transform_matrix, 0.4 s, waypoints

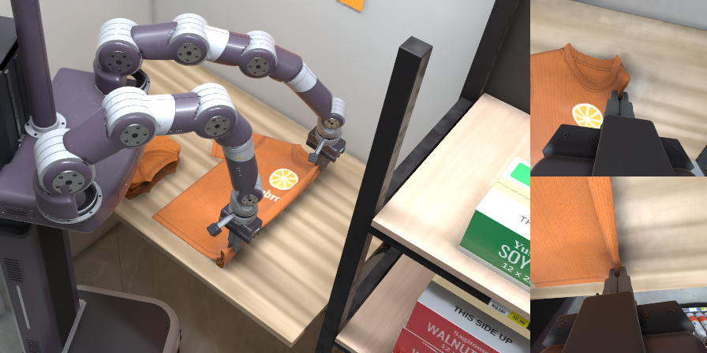R 391 0 58, -7 3 -100, 88 -47 -8, 6. L 574 334 58, 0 15 -99, 88 -47 -7, 6. Base. Camera 509 -1125 1519, -4 68 -73, 98 16 9
right matrix: 0.475 0.877 -0.072 0.391 0.880 -0.475 0.026 0.000 -0.011 -0.075 -0.997 0.058; gripper: 0.006
left matrix: 0.480 0.877 -0.002 0.574 0.867 -0.475 0.149 0.334 0.129 -0.073 -0.989 0.058; gripper: 0.006
base: 0.000 0.000 0.000

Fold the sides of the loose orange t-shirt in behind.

right matrix: 0.476 0.876 -0.081 0.406 0.880 -0.474 0.038 -0.008 -0.005 -0.090 -0.996 0.039; gripper: 0.007
left matrix: 0.481 0.876 -0.016 0.588 0.867 -0.473 0.159 0.326 0.132 -0.090 -0.987 0.040; gripper: 0.007
